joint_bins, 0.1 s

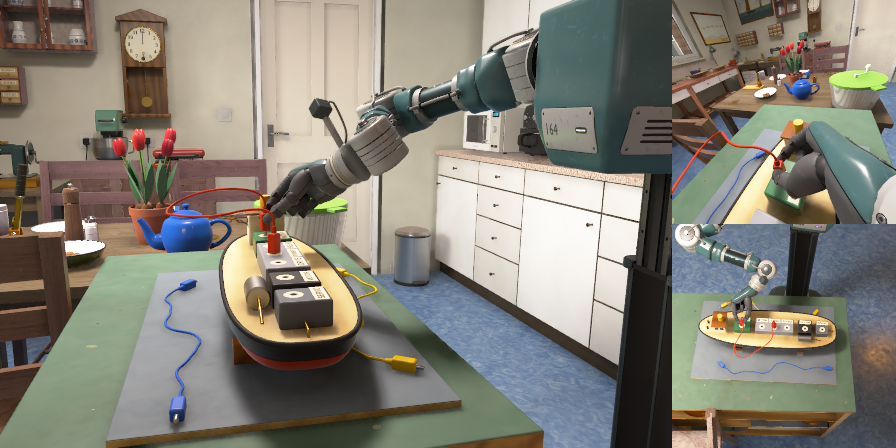R joints 68 53 -92 132 13 -109 167, 507 -192 973, 72 12 -69, 20 -98 4, 2, tips 16 35 124, 18 58 126, 7 45 63, -10 43 56, -22 42 50. Torso joints 716. Camera 496 734 1136, -11 -98 -19, -99 11 0

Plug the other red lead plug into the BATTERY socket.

127 128 128 127 128 129 128 0 128 128 128 128 128 128 128 128 128 128 128 128 128 128 128 128
